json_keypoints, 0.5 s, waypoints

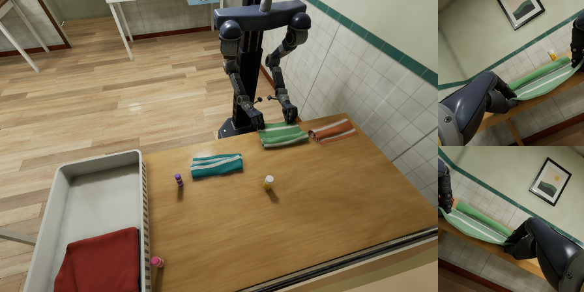R 428 -88 816, 75 18 -64, 64 1 76, 0, tips 16 37 126, 22 49 125, 5 50 127, -13 47 122, -27 49 109. L 427 87 816, 75 -17 -63, -64 0 -77, 0, tips 15 -38 125, 20 -52 126, 6 -50 127, -12 -47 122, -28 -49 109. Base. Camera 1158 -553 1733, -58 14 -80, 26 97 -1
{"right": {"points": [337.5, -109.9, 892.3, 421.1, -88.2, 808.5, 434.0, -88.1, 823.8], "thumb": [16.0, 36.5, 125.7], "index": [21.6, 49.2, 125.3], "middle": [5.4, 50.1, 126.9], "ring": [-12.8, 47.2, 121.8], "little": [-27.5, 48.9, 109.2]}, "left": {"points": [336.7, 107.7, 892.0, 420.8, 87.0, 808.3, 433.6, 87.0, 823.7], "thumb": [15.3, -37.7, 125.4], "index": [19.8, -52.5, 126.2], "middle": [5.9, -49.7, 126.8], "ring": [-12.2, -47.2, 121.9], "little": [-27.5, -48.7, 108.8]}, "base": [0.0, 0.0, 0.000]}

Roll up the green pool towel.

{"right": {"points": [346.6, -110.2, 919.7, 428.3, -89.0, 833.8, 441.6, -89.0, 848.8], "thumb": [19.5, 72.7, 108.7], "index": [18.6, 30.3, 116.7], "middle": [4.9, 38.4, 120.9], "ring": [-12.7, 47.9, 121.7], "little": [-27.4, 49.6, 109.1]}, "left": {"points": [345.3, 108.0, 920.1, 427.3, 88.2, 834.2, 440.6, 88.2, 849.1], "thumb": [19.3, -72.4, 108.7], "index": [19.4, -32.0, 117.2], "middle": [4.6, -38.4, 120.3], "ring": [-12.2, -47.3, 121.8], "little": [-27.5, -48.6, 108.7]}, "base": [0.2, 0.0, 0.000]}
